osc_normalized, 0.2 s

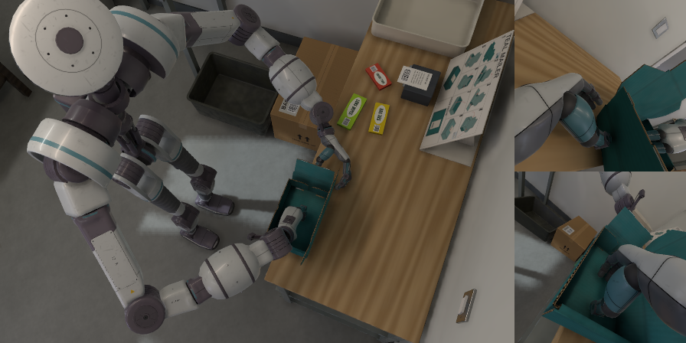R 563 -33 804, 14 1 -99, -1 100 1, 60, tips 21 18 153, 30 98 154, 6 98 154. L 615 166 834, -5 -96 -29, -99 1 15, 68, tips 19 -12 153, 30 -101 155, 6 -100 155. Base. Camera 783 -402 2535, -23 28 -93, 91 39 -11

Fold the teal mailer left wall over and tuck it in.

[0.000, 0.000, 0.000, 0.000, 0.000, 0.000, -0.07, 0.000, 0.000, 0.000, 0.000, 0.000, 0.000, 0.000, 0.000, 0.000, 0.027, -0.046, -0.005, -0.026, 0.069, -0.034, -0.06, 0.003, 0.007, 0.000, 0.000, 0.030, -0.001, 0.000, 0.014, 0.000, 0.000, 0.000, 0.000]
